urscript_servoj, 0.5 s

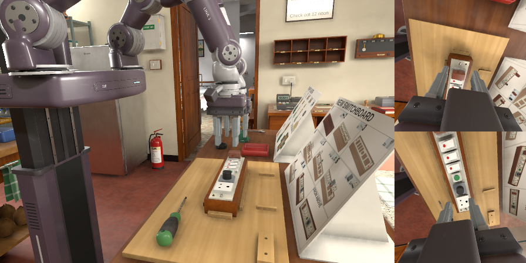R joints -24 47 16 91 0 27 -61, 452 -17 173, 0 0 -100, 100 -8 0, 36. L joints -1 35 41 81 0 22 90, 453 183 144, 0 0 -100, 100 -1 0, 51. Torso joints 869. Base. Camera 551 -662 363, -26 93 -24, 96 26 -3
servoj([-0.4147, 0.8207, 0.2710, 1.5823, -0.0047, 0.4667, -1.0680]) # right
rq_move(156) # right
servoj([-0.0162, 0.6175, 0.7233, 1.4071, -0.0038, 0.3884, 1.5788]) # left
rq_move(118) # left
set_torso([0.869])
set_base([0.000, 0.000, 0.0000])

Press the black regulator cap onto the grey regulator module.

servoj([-0.4157, 0.8006, 0.2631, 1.5899, -0.0041, 0.4929, -1.0673]) # right
